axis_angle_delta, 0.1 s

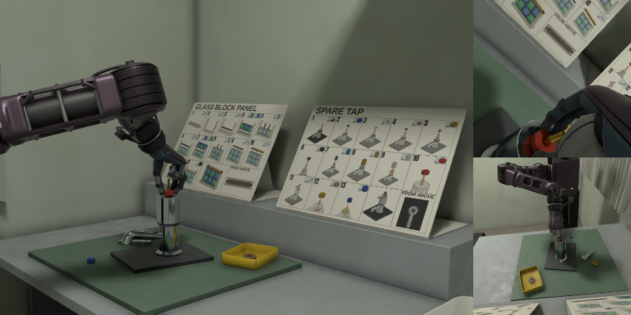R 557 -85 978, -1 0 -100, 100 -2 -1, 21, tips 13 22 104, 21 55 105, 5 55 105, -9 35 47, -18 35 43. Camera -186 -1143 1202, 67 74 -11, 74 -67 1

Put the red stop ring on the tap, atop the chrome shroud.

position: 0.0 0.0 -0.3; rotation: 0.26 -0.83 0.50 0.1; gripper: 2.3; thumb: 0.0 -0.2 0.0; index: 0.0 0.2 0.0; middle: 0.0 0.2 0.0; ring: 0.0 0.0 0.0; little: 0.0 0.0 0.0
